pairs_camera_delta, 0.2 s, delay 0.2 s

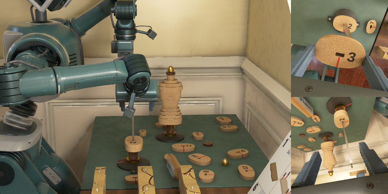R -24 27 1350, -1 46 89, -100 1 -1, 68. L -62 -66 1514, 0 96 27, 0 27 -96, 85. Base. Camera 644, 0 -96 -27

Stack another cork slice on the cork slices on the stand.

R: rotation rx=+0.0 ry=+0.0 rz=+0.1 | L: position x=+18 y=+12 z=-14 rotation rx=+0.0 ry=+0.1 rz=+0.0 grip=-2
